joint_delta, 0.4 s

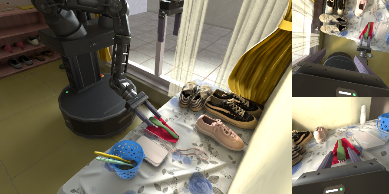R joints -37 100 -37 99 26 -63 24, 626 -118 26, 93 0 -37, 0 -100 0, 56. L joints -20 28 -3 96 -20 63 27, 516 101 337, 0 0 -100, 0 -100 0, 110. Torso joints 363. Camera 938 -564 595, -50 60 -63, 76 65 2

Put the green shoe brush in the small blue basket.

R499499500501500501499460
